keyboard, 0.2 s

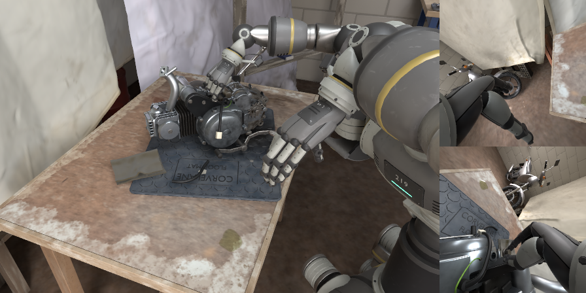R -14 515 977, -33 93 15, -42 -1 -91, 3, tips 13 28 104, 14 49 105, 5 37 57, -8 35 50, -18 34 46. L 117 347 430, 0 100 0, 92 0 40, 81, tips 13 10 103, 18 -89 104, 3 -90 105, -11 -90 102, -24 -88 86. Camera 739, 0 59 81, 100 0 0

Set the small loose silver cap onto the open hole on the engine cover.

R> a1 f10 w4 x3
